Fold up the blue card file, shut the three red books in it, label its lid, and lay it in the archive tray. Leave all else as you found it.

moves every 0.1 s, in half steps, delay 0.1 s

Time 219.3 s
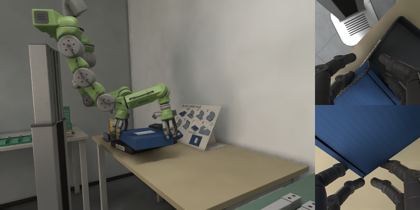C504 R516563544520598493529501596045t517465647i518526646m482515644r482485644e428514537 L434565590480598505529501596039t518527647i518473647m482469647r482530647e381512624

Rt502511498i500496499m500506502r500494502 Lm500514497r500469488 B493518500
Rt502512498i500494498m500503501r500498501 Lm500515497
Rt502515497i500490497m500497499r500503499
Rt502516496i500488496m500494498r500506498 Lm500516496r500468487
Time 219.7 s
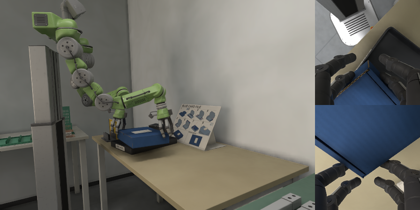C504 R514564547520598493529501596045t517465648i518526646m482518644r482482644e426514542 L432566593480598506529500596039t518527647i518473647m482470647r482530647e378512628

Rt502517496
Rt502516496i500489497r500503499 Lm500517496r500467487
Rt502515497i500490497m500500501r500499500 Lm500517496
Rt502514497i500491498m500502501r500498501 Lm500518496r500466486
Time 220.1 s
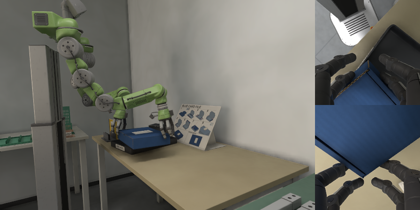C504 R514564547520598493529501596045t517465648i518525646m482514643r482485643e426514541 L432565593480598506529500596039t518527647i518473647m482470647r482530647e378512628

Ri500492498m500503501r500497501
Rt502513497i500493498m500503500r500497501 Lm500519495
Rt502512498i500494499m500503501r500497501 Lr500465486
R485502507503508503500 L514488500499506496500
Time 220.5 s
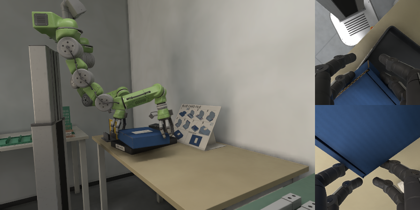C504 R514564547520598493529501596045t517465648i518526646m482517644r482482644e426514542 L432565593480598506529500596039t518527647i518473647m482470647r482530647e378512628

R472500509503520503500t502514497i500492498m500499500r500501500 L525488538499520496500m500520495r500465485
R459500510503534503500i500491497m500498499 L536488574500534494500r500464485
R454500513503540503500 L545488589500540494500m500521495
R449500515501542504500 L551488586499542496500m500521494
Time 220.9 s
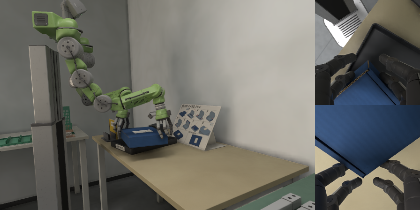C504 R510564547519598490546500589045t517465648i518525646m482517644r482483644e422516542 L437565607481598509546501589039t518527647i518473647m482470647r482530647e377511630

R448500516501542504500 L553488580499542496500m500522494
R448502519503542503500 L555488576500542494500r500463485
R445502522503542503500 L558488573500542494500
R442500528503542503500 L557488567499542496500m500523494
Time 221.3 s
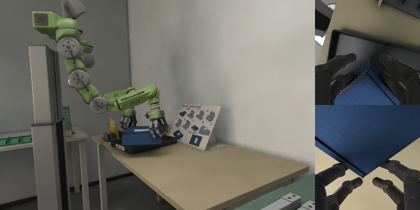C504 R500564548515598484570501572045t517465648i518525646m482516644r482483644e416518542 L448565626484598514569501572039t518527647i518473647m482470647r482530647e381509631

R441498532504542501500i500492498m500501500r500499500 L559488563499542496500m500523493r500463484
R440496536506540503500 L559490560499542496500m500524493
R438496540506542503500 L560490556499542496500r500462484
R440498545503542503500 L561490552499542496500m500525493
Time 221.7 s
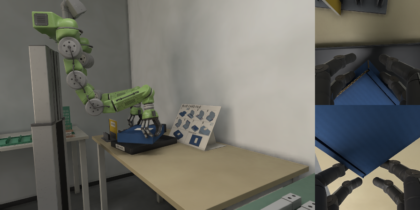C504 R489564552511598482587500550045t516465648i518526647m482517644r482482644e409520543 L460565642489598517587501550039t518527647i518473647m482470647r482530647e390507633

R440496547503542503500i500491497m500499500r500501499 L561490546499542496500
R440496550504542501500t502515497r500502499 L561492540497542497500
R441494555506542500500i500490497 L560494536497542497500m500526492r500461484
R440494559503542500500m500499500 L558494532497542497500
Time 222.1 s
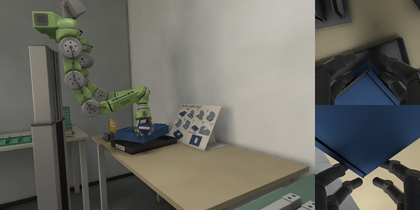C504 R476565560505598480597500523045t516465648i518526646m482516644r482483644e403522544 L474564654494598520597501524039t518527647i518473647m482470647r482530647e400505636

R441492563503542500500 L557494528497542497500
R446496564504540501500 L553500523497540497500m500527492
R457510559506534500500 L543514514497534497500
R469526546504524499500t502514497i500492497m500501500r500499500 L530530504496524499500m500527491
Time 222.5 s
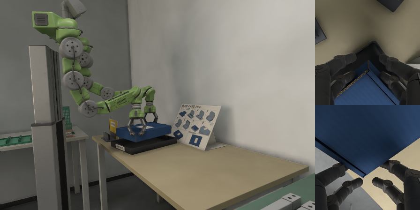C504 R463568572499598479600500496045t516465648i518526646m482516644r482484644e400522545 L487567663501598521600500496039t518527647i518473647m482471647r482530647e409502639

R486536528503514500500 L511544494497514500500m500527491
R499540516i500492498r500498501 L498550487m500528491
R502544513r500499500 L493552485
R503540511506504497500t502515497i500490497m500499500r500501500 L491548486496504499500
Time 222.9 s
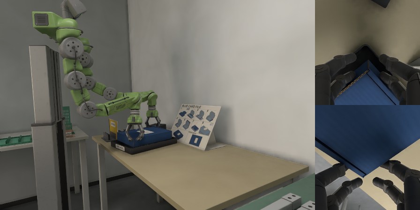C504 R462579573498598478600501493045t517465648i518526646m482517644r482482644e399524545 L489577663501598521600501493039t518527647i518473647m482471647r482530647e412504639

R504530510 L491540486m500529490
R504516510 L493526487
R504504507 L493514490
R503504503 L494506492
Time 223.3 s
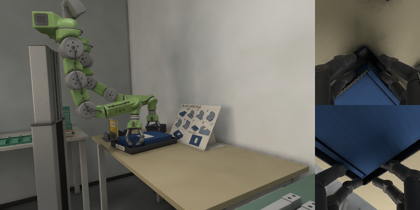C504 R462582573498598480600500492044t517465647i518525646m482516644r482484644e398524544 L488582664502598521600500492039t518527647i518473647m482471647r482530647e412505640

R503502497 L497502497m500530490
R501502493 L500500500m500530489
L499498499
Rt501512498i500494499m500502501r500498501 Lr500467484
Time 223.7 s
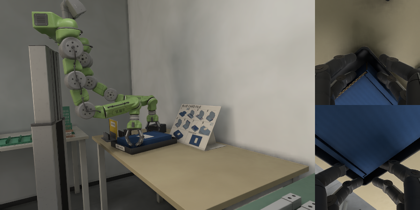C504 R461583572498598481600500492041t518467647i518524645m482516644r482484644e397524543 L489583665502598520600500492039t518527647i518473647m482472647r482523646e413505640

Rt500510498i500496499m500504501r500497501 Lr500469485
Rt500509498i500498500m500505501r500495501 Lr500470485
R503500497t500506499i500499500m500503501r500497501 Lt500503500i500498500m500526490r500473487
R503500494t500502500i500499500m500499500r500501500 L497498497t500508500i500492500m500520492r500479489
R503500491t500499500i500500499m500497499 L499498501i500493500m500519493r500481491
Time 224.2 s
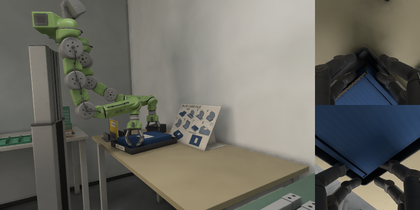C504 R461583572498598481600500492042t518467647i518525646m482520645r482480645e397524543 L489583665502598520600500491041t518529647i518472647m482473646r482523646e413505640

R501498490t500498500i500501500m500498499r500501499 L499496501m500516494r500485492
R498494490t500498500i500502500m500501500r500499500 L499492501m500513496r500489495
R497486494t501498500i500503500m500503500r500497500 L499482499m500508497r500493497
R497476497t501495500i500508501m500509501r500491501 L497472497m500504498r500498499
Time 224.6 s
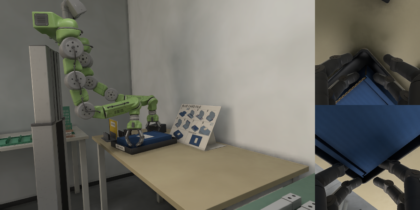C504 R462582570499598480600500491045t517464647i518525645m482518644r482481644e396524542 L489582666501598520600500491053t518535647i518466647m482481643r482516641e413505641

R496460496t501496500i500508501m500514502r500487502 L497458500m500500499r500502501
R496448493i500507501m500513502r500488502 L499444504m500496501r500506502
R496434487t500501499m500509501r500491501 L502432510m500491503r500511504
R496428485t500503499i500502500m500505500 L502426513m500486504r500515504
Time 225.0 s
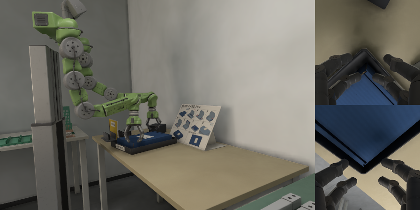C504 R461571569499598481600499491057t518461647i518534646m482532646r482468647e396524542 L489571667502598519600500491054t518535647i518466647m482478644r482521644e412502641

R496434487t500504500 L502432510m500487503r500513503
R497444492 L500444508
R497448494r500499500 L502446507r500505501
R497444494t500501500 L500444503r500502500
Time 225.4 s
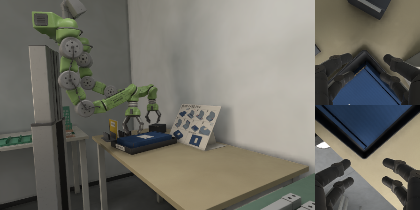C504 R461559567499598481600500491054t518464647i518535646m482535646r482466646e396517542 L490559669502598519600500491054t518535647i518466647m482466647r482533646e413498642

R499444499 L497446500
R500464500 L497466500
hold
hold
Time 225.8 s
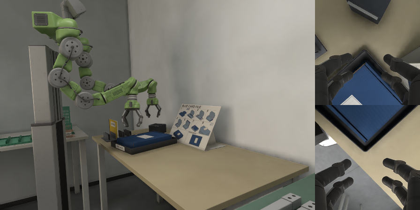C504 R460551567499598480600500491054t518465647i518535646m482535646r482465646e397510542 L490550669502598519600500491054t518535647i518466647m482466647r482535646e413496642

R500498500
hold
hold
hold
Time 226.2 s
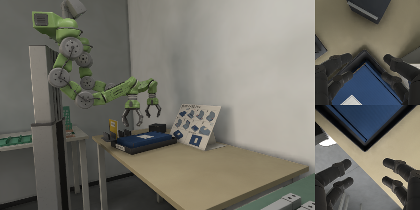C504 R461550567499598480600500491054t518465647i518535646m482535646r482465646e397510542 L490550669501598519600500491054t518535647i518466647m482466647r482535646e413496642

L497498497
R497498500 L496498496
hold
hold
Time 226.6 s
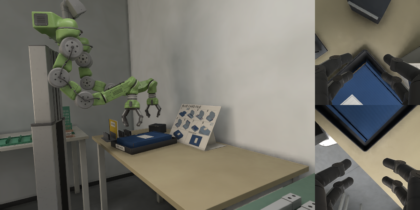C504 R460550567499598480600500491054t518465647i518535646m482535646r482465646e397509542 L490550669502598519600500491054t518535647i518466647m482466647r482535646e413496642

hold
hold
hold
hold
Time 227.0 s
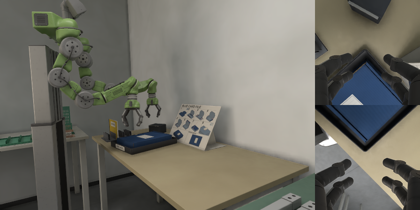C504 R460550567499598480600500491054t518465647i518535646m482535646r482465646e396509542 L490550669502598519600500491054t518535647i518466647m482466647r482535646e413496642

hold
hold
hold
hold
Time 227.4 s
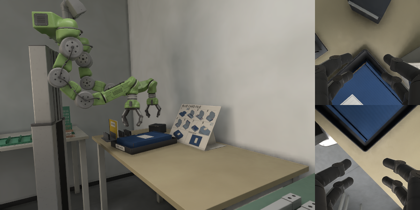C504 R460550567499598480600500491054t518465647i518535646m482535646r482465646e396509542 L490550669502598519600500491054t518535647i518466647m482466647r482535646e413496642

done
